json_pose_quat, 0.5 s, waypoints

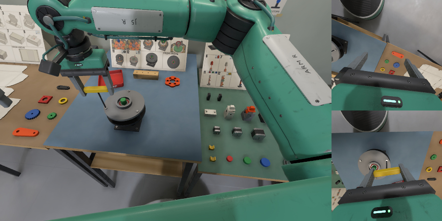R 483 151 190, 1 0 -100, 8 100 0, 71. L 421 400 236, 0 0 -100, 0 100 0, 110. Base. Camera 131 -8 492, 63 -9 -77, -14 -99 0
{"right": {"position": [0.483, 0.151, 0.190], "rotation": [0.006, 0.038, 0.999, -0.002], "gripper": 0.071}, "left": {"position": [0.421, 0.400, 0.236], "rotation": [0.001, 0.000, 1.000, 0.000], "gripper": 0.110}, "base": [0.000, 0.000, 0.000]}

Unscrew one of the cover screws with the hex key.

{"right": {"position": [0.484, 0.151, 0.191], "rotation": [0.004, 0.589, 0.808, 0.002], "gripper": 0.061}}
